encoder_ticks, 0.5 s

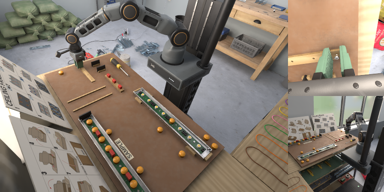R joints 32 60 63 0 57 -32, 560 -316 40, 0 0 -100, 0 -100 0, 18. Torso joints 540. Base. Camera 850 581 680, -50 -50 -71, -77 64 9
2416,2729,2766,2050,2695,1680,18,540,0,0,2048

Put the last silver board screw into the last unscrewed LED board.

2416,2730,2764,2050,2695,1680,0,540,0,0,2048
